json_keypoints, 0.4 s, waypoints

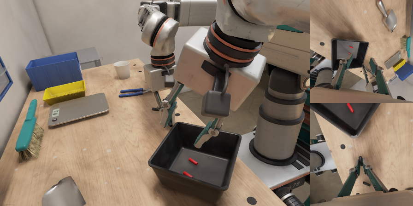R 530 26 34, 0 0 -100, 100 0 0, 11. L 576 242 162, 17 -42 -89, 63 -65 43, 63. Camera 708 533 404, -23 -84 -50, -94 33 -11
{"right": {"points": [529.7, 26.0, 154.3, 514.3, 25.8, 34.3, 545.1, 25.9, 34.3]}, "left": {"points": [556.0, 292.4, 269.4, 602.0, 215.0, 180.0, 550.4, 269.0, 144.8]}}

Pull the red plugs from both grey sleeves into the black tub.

{"right": {"points": [529.7, 26.1, 154.3, 519.8, 26.0, 34.3, 539.9, 26.0, 34.3]}, "left": {"points": [557.7, 296.3, 282.1, 615.3, 206.7, 200.6, 540.4, 285.0, 149.5]}}
